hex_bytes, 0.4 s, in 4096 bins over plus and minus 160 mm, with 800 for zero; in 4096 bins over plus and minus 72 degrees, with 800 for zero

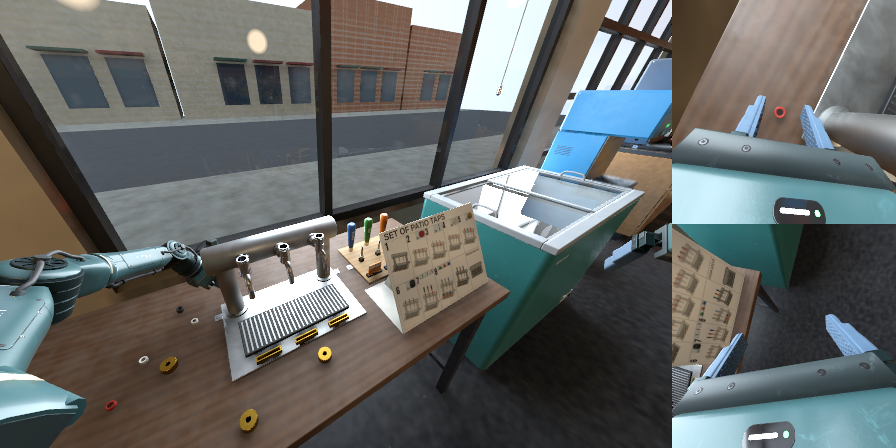R 513 246 255, 30 85 42, 82 -1 -58, 110. L -378 559 555, 35 87 35, 70 1 -71, 50. Base. Head 15 30. Camera 606, 0 51 86, 100 0 0

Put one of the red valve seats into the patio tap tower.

8008008008008008000007F28028198008008008BA800800800800800
